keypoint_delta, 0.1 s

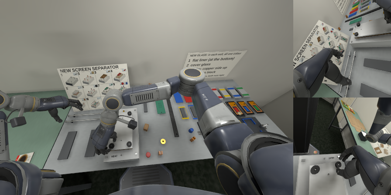R -166 489 109, 0 100 1, -54 0 -84, 31, tips 15 24 125, 24 69 126, 7 70 125, -10 40 66, -22 39 60. L -393 450 247, 0 100 0, -69 0 -72, 86, tips 15 4 125, 23 -97 126, 7 -97 125, -10 -40 66, -22 -39 60. Base. Head -6 52. Camera 622, 0 78 62, 100 0 0

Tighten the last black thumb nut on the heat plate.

R499501499478499513522499489t500500500i500500500m500500500r500500500l500500500 L499500500504500503498500496t500500500i500500500m500501500r500500500l500500500 B500500500
